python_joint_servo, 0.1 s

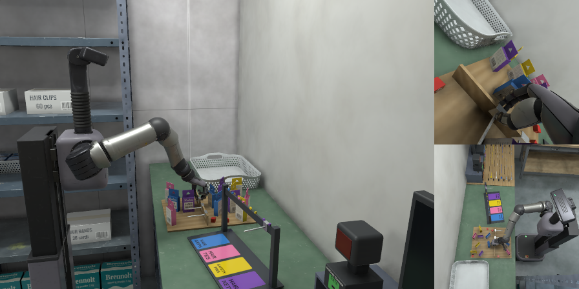R joints 114 -13 40 86 -104 -43 111, 517 127 57, 0 0 -100, 100 0 0, 8, tips 13 29 105, 20 50 105, 5 50 105, -8 34 55. Torso joints 822. Base. Camera 254 -1393 721, 21 94 -26, 98 -22 1
arm.servo_j([1.991, -0.229, 0.696, 1.503, -1.823, -0.756, 1.939])
arm.gripper.move(0.008)
arm.move_thumb(0.013, 0.029, 0.105)
arm.move_index(0.020, 0.050, 0.105)
arm.move_middle(0.005, 0.050, 0.105)
arm.move_ring(-0.008, 0.034, 0.055)
torso.move(0.822)
base.move(0.000, 0.000, 0.000)

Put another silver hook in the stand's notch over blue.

arm.servo_j([2.003, -0.225, 0.703, 1.509, -1.812, -0.759, 1.929])
arm.gripper.move(0.000)
arm.move_thumb(0.014, 0.042, 0.100)
arm.move_index(0.019, 0.046, 0.104)
arm.move_middle(0.005, 0.044, 0.103)
arm.move_ring(-0.008, 0.034, 0.053)
